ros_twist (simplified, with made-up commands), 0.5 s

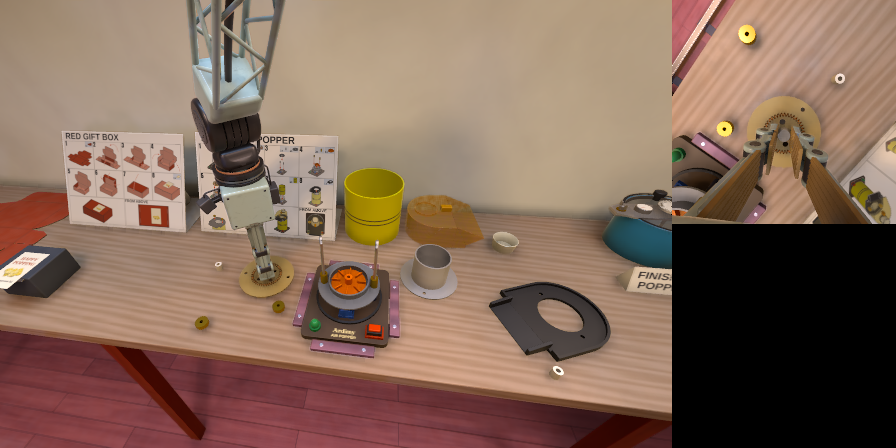R 658 600 40, 0 0 -100, 87 50 0, 21. Base. Camera 202 349 545, 77 13 -62, 14 -99 -3

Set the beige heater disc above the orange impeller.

twist: {linear: {x: 0.000, y: -0.003, z: 0.212}, angular: {x: 0.00, y: 0.00, z: 0.00}}
gripper: {position: 0.000}
cmd_vel: {linear: {x: 0.000, y: 0.000}, angular: {z: 0.000}}
